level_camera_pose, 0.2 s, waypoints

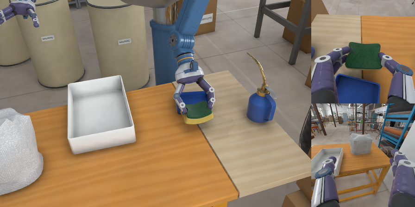R -530 411 1004, 5 18 -98, -99 -9 -6, 126, tips 0 -75 146, 12 74 147, -12 74 147. L 103 606 725, 17 62 -76, -98 0 -22, 67, tips 0 44 145, 12 -38 147, -12 -42 147. Camera 1537, -3 63 78, 100 5 0
R368603501505518402401491494126t500500500i500500500m500500500 L526652431517562424402500478067t500500500i500500500m500500500

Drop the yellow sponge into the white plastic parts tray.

R367603501505518402401491494126 L514647431513563423401500483052t500496500i500502500m500505500
